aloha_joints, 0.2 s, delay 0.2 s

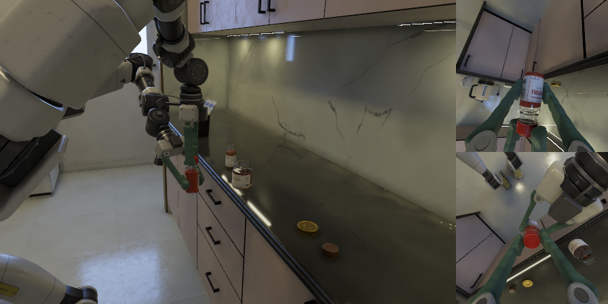R joints 170 -1 -120 103 -49 38 -136, 493 -5 164, 0 0 -100, 46 89 0, 37. L joints -44 143 60 131 -12 -20 96, 495 -8 88, 27 -77 -57, 94 33 0, 39. Torso joints 351. Camera 263 -875 477, 35 88 -31, 93 -36 3
[-0.767, 2.488, 1.051, 2.294, -0.205, -0.346, 1.672, 0.31, 2.961, -0.020, -2.098, 1.804, -0.850, 0.668, -2.378, 0.30, 0.351]

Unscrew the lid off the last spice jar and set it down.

[-0.770, 2.490, 1.050, 2.297, -0.204, -0.358, 1.677, 0.00, 2.958, -0.015, -2.083, 1.796, -0.874, 0.675, -2.547, 0.22, 0.352]
